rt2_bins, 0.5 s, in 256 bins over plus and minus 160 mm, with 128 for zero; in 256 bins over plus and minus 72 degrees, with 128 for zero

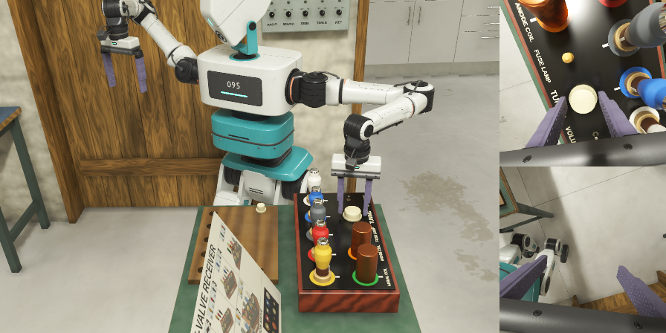R 254 -359 1146, 0 0 -100, 0 -100 0, 128. L 286 463 905, 0 0 -100, 29 -96 0, 58. Base. Camera 1426 815 1724, -74 -45 -50, -49 87 -5

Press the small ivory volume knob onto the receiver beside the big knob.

0 128 128 128 128 128 128 0 128 114 209 128 128 128 172 128 128 128
